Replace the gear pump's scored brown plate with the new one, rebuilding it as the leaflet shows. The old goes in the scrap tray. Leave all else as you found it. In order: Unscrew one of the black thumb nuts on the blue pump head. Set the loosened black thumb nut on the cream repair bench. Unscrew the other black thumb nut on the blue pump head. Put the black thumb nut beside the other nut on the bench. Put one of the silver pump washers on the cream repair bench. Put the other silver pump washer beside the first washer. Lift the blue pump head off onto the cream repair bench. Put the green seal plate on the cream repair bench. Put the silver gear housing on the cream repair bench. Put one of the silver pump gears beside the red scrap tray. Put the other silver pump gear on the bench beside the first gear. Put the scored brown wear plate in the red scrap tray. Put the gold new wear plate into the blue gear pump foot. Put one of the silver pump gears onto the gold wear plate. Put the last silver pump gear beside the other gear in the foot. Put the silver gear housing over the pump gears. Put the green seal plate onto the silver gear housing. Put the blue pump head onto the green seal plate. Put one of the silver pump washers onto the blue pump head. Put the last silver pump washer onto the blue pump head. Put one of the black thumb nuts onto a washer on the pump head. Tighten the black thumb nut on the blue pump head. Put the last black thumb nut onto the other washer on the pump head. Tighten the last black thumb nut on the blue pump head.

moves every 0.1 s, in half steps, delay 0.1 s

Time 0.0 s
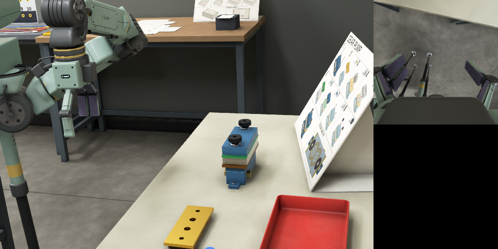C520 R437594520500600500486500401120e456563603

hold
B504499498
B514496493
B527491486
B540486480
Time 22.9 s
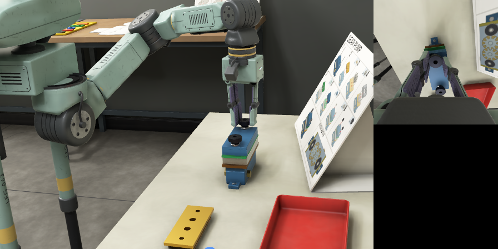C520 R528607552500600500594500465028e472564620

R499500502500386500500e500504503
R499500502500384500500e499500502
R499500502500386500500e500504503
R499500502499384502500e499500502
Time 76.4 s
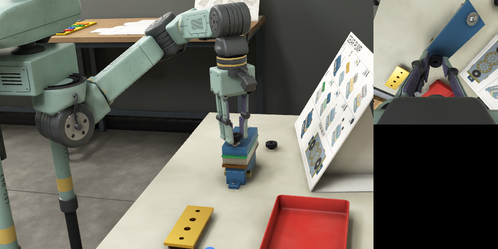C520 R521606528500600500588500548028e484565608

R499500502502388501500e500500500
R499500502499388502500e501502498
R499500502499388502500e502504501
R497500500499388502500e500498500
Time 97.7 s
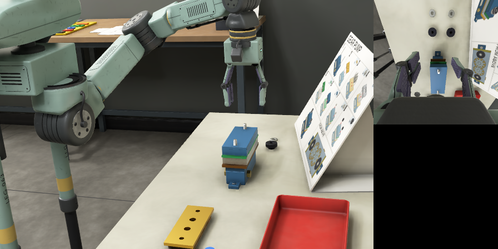C520 R530600565500600501595500469070e466565625

R478502399e533480459
R479506404e549506461
R485514426e546522472
R491528456
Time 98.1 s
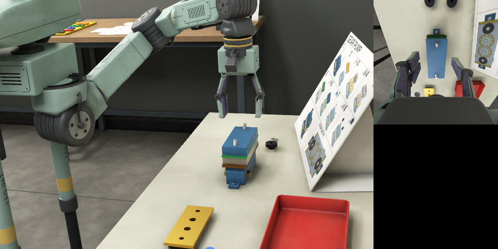C520 R525600544500600501595500469070e474562617

R496528482
R498514496
hold
R500500500
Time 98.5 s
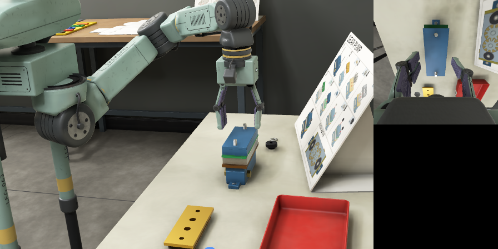C520 R524605540500600500595500469070e478565615

hold
R500506500
R500518500
R500528500
R500532500
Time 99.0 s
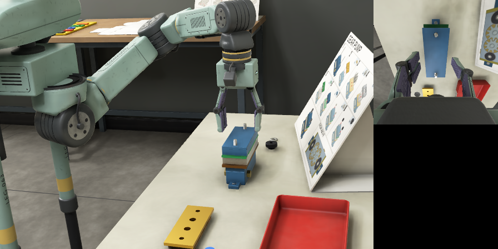C520 R524608540500600500595500469070e478566615

R500530500
R500528500
R500522500
hold
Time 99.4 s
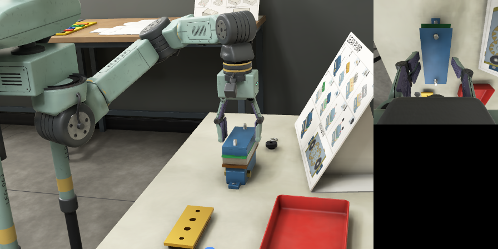C520 R524614540500600500595500469070e479569617

hold
hold
R500500500499500502476
hold
R500500500500500500500
